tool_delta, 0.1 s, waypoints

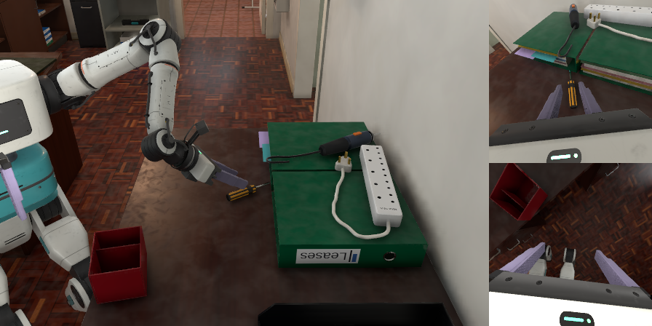R -487 517 563, 0 100 0, -71 0 -71, 128. L -23 635 887, 66 64 40, 52 0 -86, 42. Camera 1445, 0 55 83, 100 1 0

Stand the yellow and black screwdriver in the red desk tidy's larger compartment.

R499500500 L500500500500500500500
